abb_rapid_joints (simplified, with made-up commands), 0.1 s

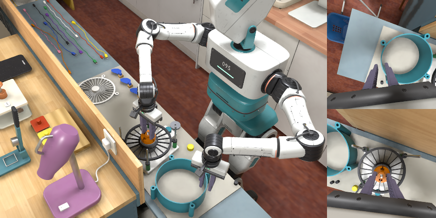R joints 110 15 -116 80 -67 74 -132, 508 -65 128, 0 0 -100, 18 -98 0, 39. L joints 107 53 -111 101 -81 81 -107, 466 279 119, 0 0 -100, 47 -88 0, 26. Torso joints 342. Base. Camera 1010 739 1272, -41 -56 -72, -81 58 1
T_ROB_R: MoveAbsJ [109.6,14.6,-115.6,80.5,-67.0,74.4,-132.2], v10, fine, tool0;
T_ROB_R: g_MoveTo 38.8;
T_ROB_L: MoveAbsJ [107.5,53.1,-111.0,101.2,-81.0,81.3,-106.7], v10, fine, tool0;
T_ROB_L: g_MoveTo 25.7;
Set_torso [342.0];
Set_base [0.0,0.0,0.0];

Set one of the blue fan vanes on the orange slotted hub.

T_ROB_R: MoveAbsJ [111.4,14.8,-114.3,80.0,-65.7,76.7,-132.2], v150, fine, tool0;
T_ROB_R: g_MoveTo 23.8;
Set_base [-0.2,0.0,0.0];
